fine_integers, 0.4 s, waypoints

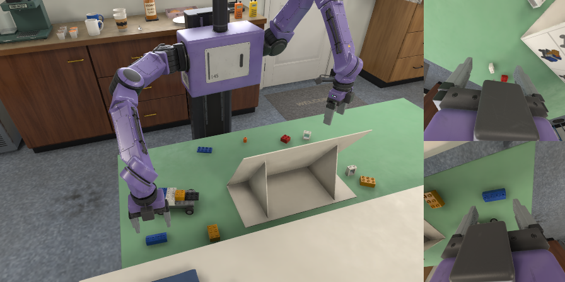R 620 -451 79, -1 1 -100, -15 -99 -1, 80. L 450 319 162, 0 0 -100, 39 -92 0, 94. Base. Camera 1169 -444 787, -75 26 -62, 35 94 -3
62007,-45068,7897,-31263,2396,115,7964,44966,31945,16154,-30758,-6251,-70,9400,0,0,0

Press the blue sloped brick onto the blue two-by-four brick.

62023,-45117,5819,-31353,2542,77,8219,44946,31964,16153,-30763,-6253,-62,9400,23,2,6
